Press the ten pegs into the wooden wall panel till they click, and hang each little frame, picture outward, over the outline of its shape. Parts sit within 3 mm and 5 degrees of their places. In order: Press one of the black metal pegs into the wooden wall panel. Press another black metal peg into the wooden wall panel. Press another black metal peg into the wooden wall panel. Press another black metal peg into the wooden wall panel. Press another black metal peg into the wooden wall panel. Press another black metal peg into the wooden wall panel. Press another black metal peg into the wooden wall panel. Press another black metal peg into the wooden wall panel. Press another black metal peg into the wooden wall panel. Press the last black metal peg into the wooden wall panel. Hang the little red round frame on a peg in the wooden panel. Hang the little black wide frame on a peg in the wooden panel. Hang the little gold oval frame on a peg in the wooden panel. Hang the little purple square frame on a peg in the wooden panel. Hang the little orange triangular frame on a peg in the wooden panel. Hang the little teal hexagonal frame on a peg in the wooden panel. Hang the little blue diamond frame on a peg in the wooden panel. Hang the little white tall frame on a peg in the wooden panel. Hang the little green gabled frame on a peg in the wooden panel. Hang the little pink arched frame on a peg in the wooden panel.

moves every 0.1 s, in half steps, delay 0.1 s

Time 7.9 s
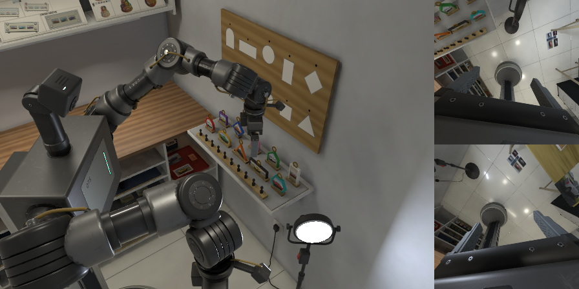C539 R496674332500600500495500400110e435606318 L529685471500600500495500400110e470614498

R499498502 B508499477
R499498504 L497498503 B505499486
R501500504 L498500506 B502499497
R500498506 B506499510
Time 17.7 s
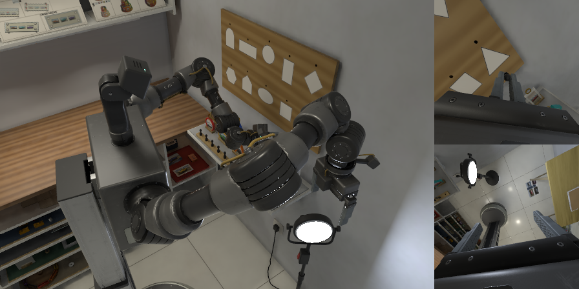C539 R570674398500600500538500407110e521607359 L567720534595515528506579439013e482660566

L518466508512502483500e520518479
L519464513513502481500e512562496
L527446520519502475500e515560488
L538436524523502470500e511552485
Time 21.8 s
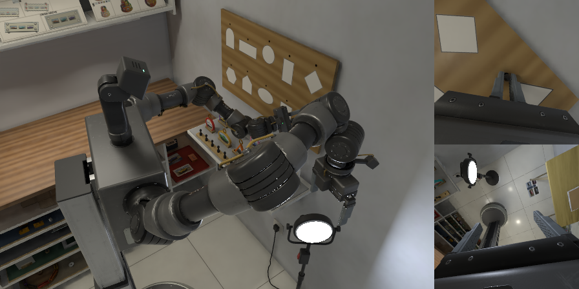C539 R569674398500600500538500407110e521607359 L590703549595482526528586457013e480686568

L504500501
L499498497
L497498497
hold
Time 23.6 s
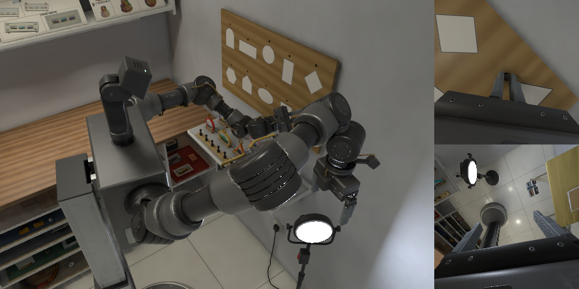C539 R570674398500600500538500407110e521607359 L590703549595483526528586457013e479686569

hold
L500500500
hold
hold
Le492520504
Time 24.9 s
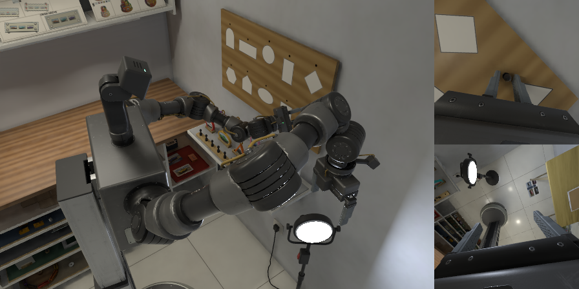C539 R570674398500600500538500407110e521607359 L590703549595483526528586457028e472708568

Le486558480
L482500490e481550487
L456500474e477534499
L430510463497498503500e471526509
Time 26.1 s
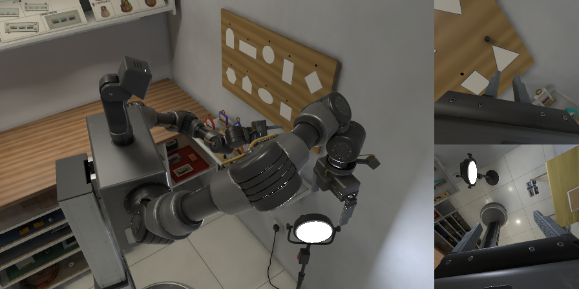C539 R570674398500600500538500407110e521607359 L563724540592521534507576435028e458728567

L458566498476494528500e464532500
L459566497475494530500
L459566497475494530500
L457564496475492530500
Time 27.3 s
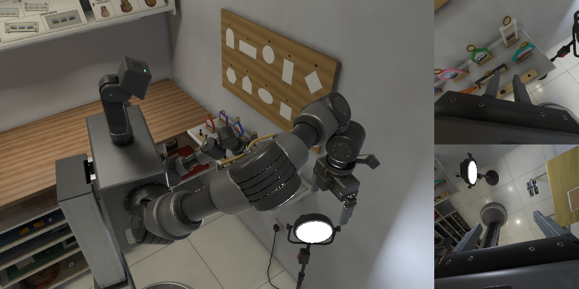C539 R570674398500600500538500407110e521607360 L536766538554583514485525404028e442762519

L475562493475492530500
L485562495476492528500
L496562494478494526500
L502550494482494521500
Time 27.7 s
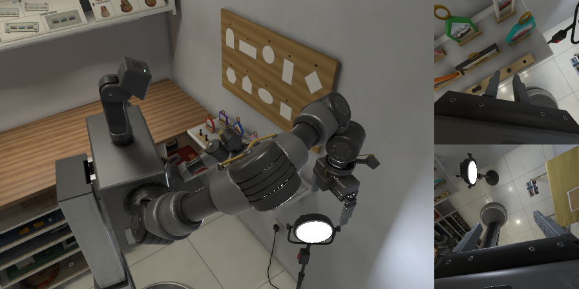C539 R570674398500600500538500407110e521607360 L533778537538592502486508401028e447761512

L504536495486496516500
L503520497492498510500
L503508499496498505500
hold
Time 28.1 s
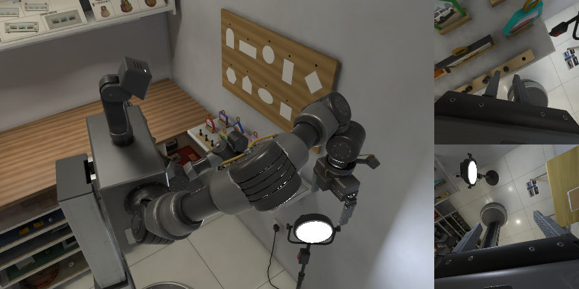C539 R570674398500600500538500407110e521607360 L534783536530595497488500401028e451759511

hold
hold
L506524500501500498496
L513548500
L515554499
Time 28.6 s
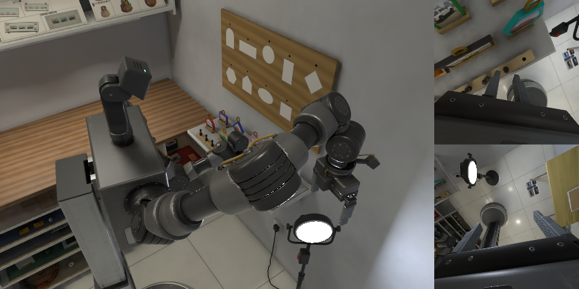C539 R570674398500600500538500407110e521607360 L535786536531595497488500401028e450759510

L513542498500502500500
L508524501
hold
L500500500
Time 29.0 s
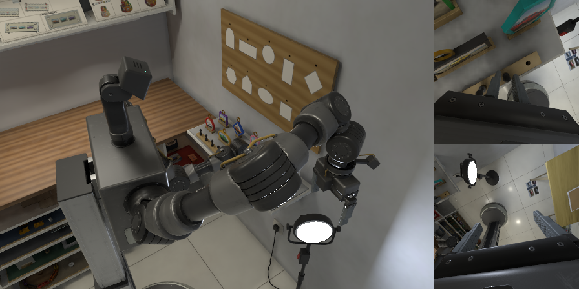C539 R570674398500600500538500407110e521607360 L537793536530595496488500401024e451759509

L498500499501500498476
hold
hold
L500500500
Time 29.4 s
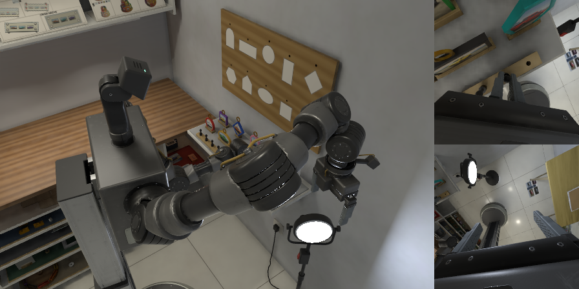C539 R570674398500600500538500407110e521607360 L537793536531595496488500401013e451759508

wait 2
L502474501499498502500
L502444501500498500500
L504414501507500492500
L506398502512502483500
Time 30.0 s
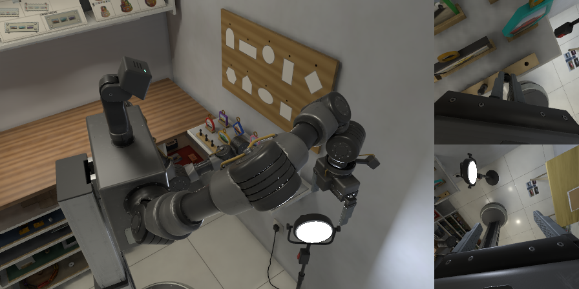C539 R570674398500600500538500407110e521607360 L538784536533594498488502401013e452759511

L509388503519502477500
L513386506520502471500
L519386506523502470500
L523386506524502468500
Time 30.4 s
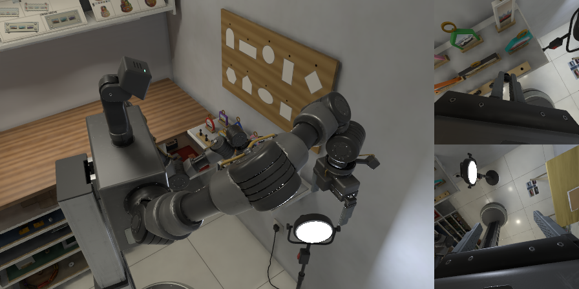C539 R570674398500600500538500407110e521607360 L540763537548587509489516402013e451758518

L528388505524504468500
L532384507522504467500
L534386505521502469500
L538386507524502468500
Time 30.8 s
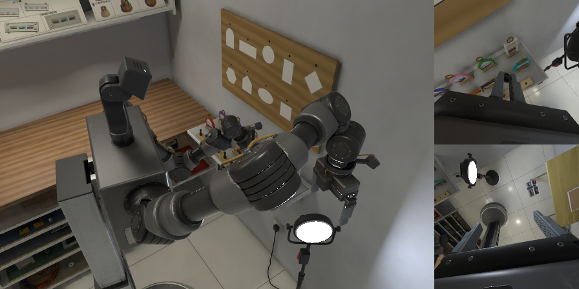C539 R570674398500600500538500407110e521607360 L545740538566572522493535406013e455754530

L540386505524502468500
L540388505524504468500
L540386505524504468500
L540386505523504470500
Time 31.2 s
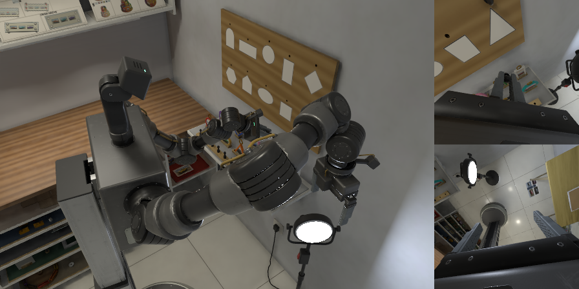C539 R570674398500600500538500407110e521607360 L555714539581548532502553415013e461742547

L541384503523502470500
L540384501524502468500
L539384503524504468500
L537384502523506470500
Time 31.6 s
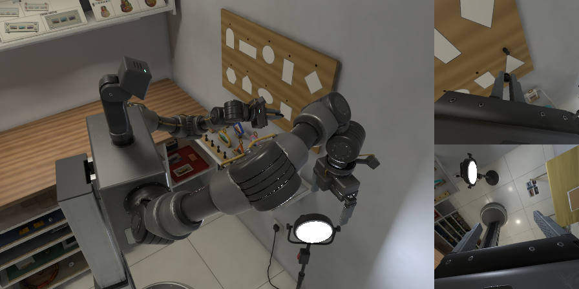C539 R570674398500600500538500407110e521607359 L562693540589527538513563424013e467717567

L538384500521504469500
L538384500522504467500
L537384502524504468500e512310534
L537390502522502472500e513346500
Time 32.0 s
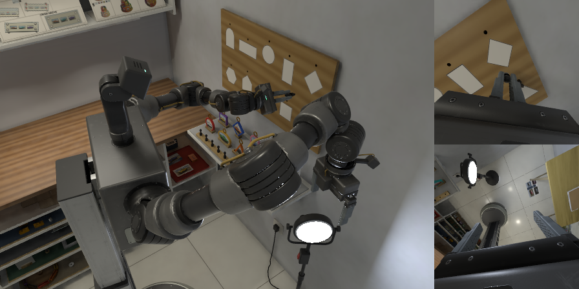C539 R570674398500600500538500407110e521607359 L571667541593497537528571436013e470679579

L547404512519502475500e513392486
L555420525515502480500e511436485
L553458531510500489500
L542484527504500495500
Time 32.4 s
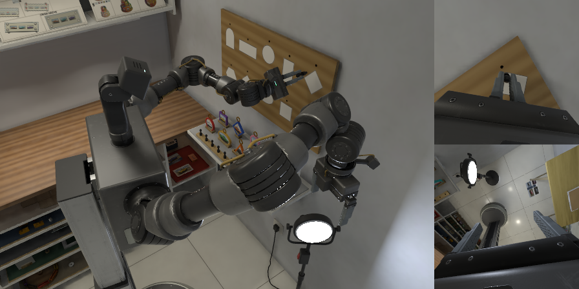C539 R570674398500600500538500407110e521607359 L580652544592481535537573443013e473664576

L522498516
hold
hold
hold
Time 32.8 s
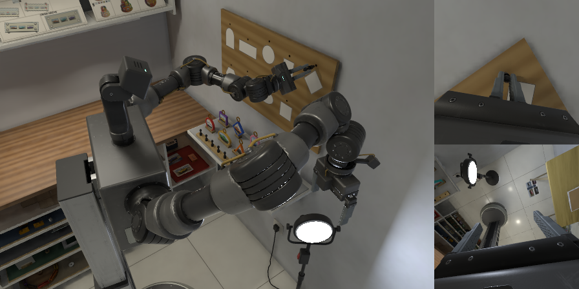C539 R570674398500600500538500407110e521607359 L584651546591479535538573444013e474665575

hold
hold
hold
L501500503
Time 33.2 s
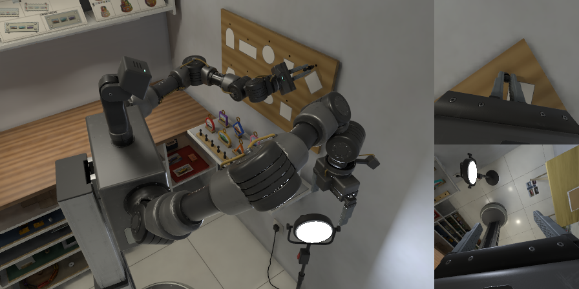C539 R570674398500600500538500407110e521607359 L584651546591479535538573444013e474665575

L505498504
L509498505
L511500504
L511500506
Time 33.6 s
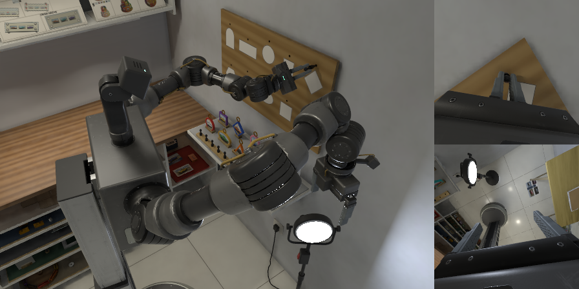C539 R570674398500600500538500407110e521607359 L585651547591479535538573444013e474666575

L511500506
L508500507
L508500507
L510502508
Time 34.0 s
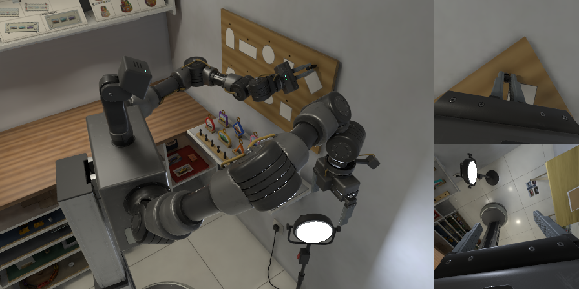C539 R570674398500600500538500407110e521607359 L587651548592479535538573444013e475667575

L511502510
L515504511
L515504511
L518506515
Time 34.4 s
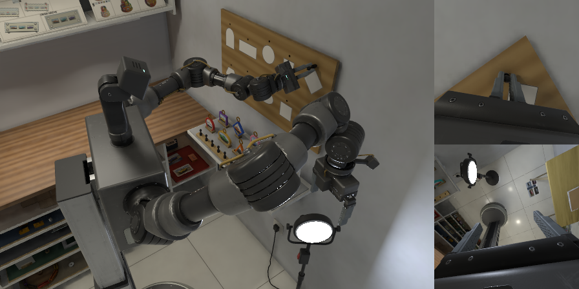C539 R569674398500600500538500407110e521607359 L588651549592479534538573444013e475667574

L519508517
L523510519
L523510519
L523510520
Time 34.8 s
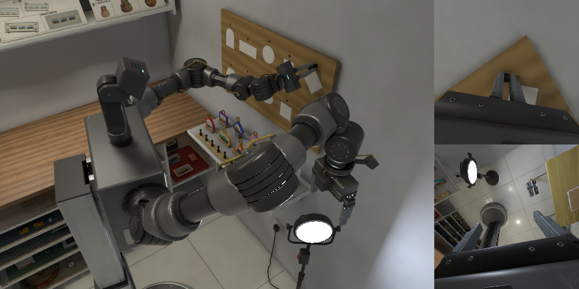C539 R569674397500600500538500407110e521607359 L589651549592478534538573444013e476668574

L526512522
L530512525
L513508506499500502500
L512508508
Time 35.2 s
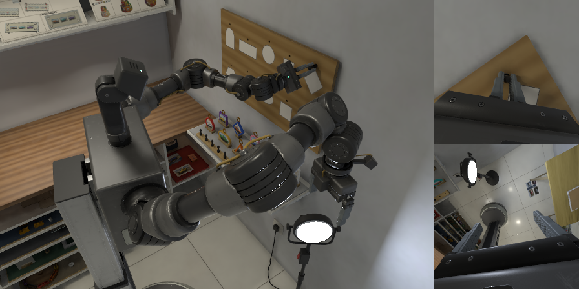C539 R568673397501600500538500407110e520607359 L590651550592478534538573443013e476668574

hold
hold
L512508508499498502500
hold
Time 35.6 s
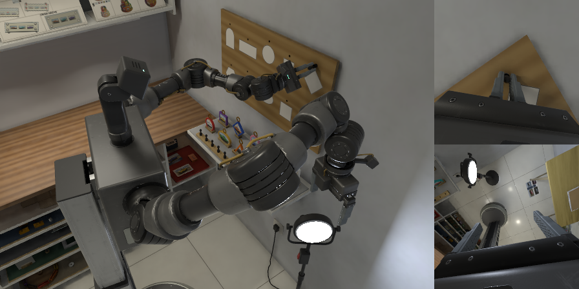C539 R569674397500600500538500407110e521607359 L590651550592478534538573443013e476668574

hold
L506506506
L503502503
L501502503
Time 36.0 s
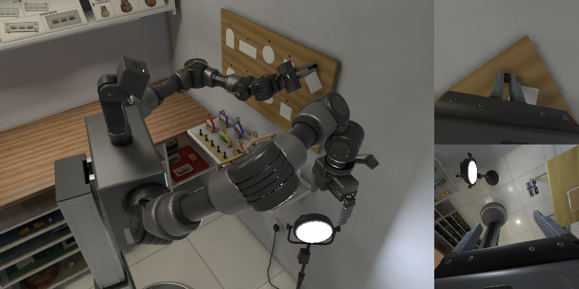C539 R569674398500600500538500407110e521607359 L590651550592478534538573443013e476668574

hold
hold
L501502503499498502515
hold
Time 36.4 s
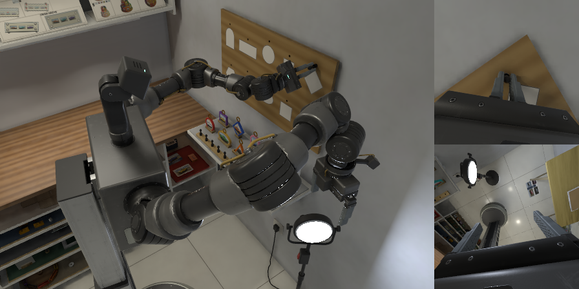C539 R570674398500600500538500407110e521607359 L590651550591479535538573443018e476668574

hold
hold
hold
L499498497e498472499
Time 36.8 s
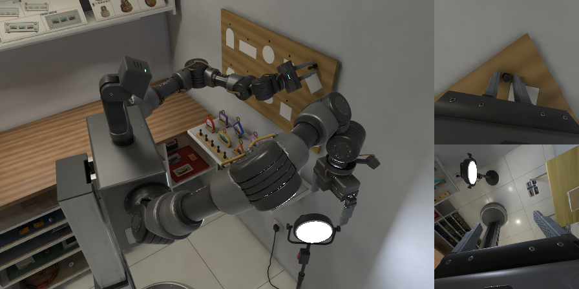C539 R570674398500600500538500407110e521607359 L590651550591480535538573443028e476668574

Le495440496
Le492418493
Le494422487
Le496426482
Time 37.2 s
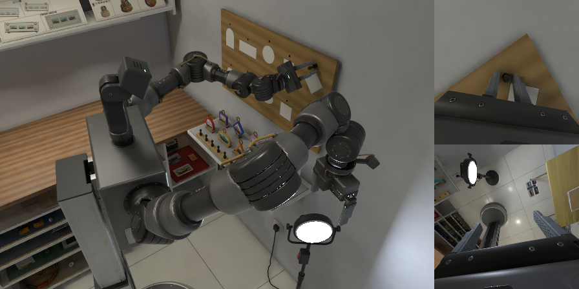C539 R570674398500600500538500407110e521607359 L590651550591479535538573444028e475654572

Le496424475
Le498426470
Le500428462
Le502434458
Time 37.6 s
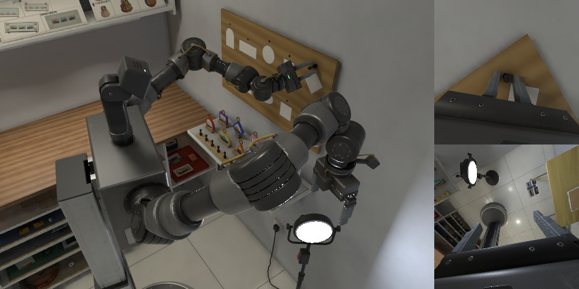C539 R570674398500600500538500407110e521607359 L590651550591479535538573444028e474638566

Le504438453
Le505440447
Le507444441
L498500499500500500500e506448439
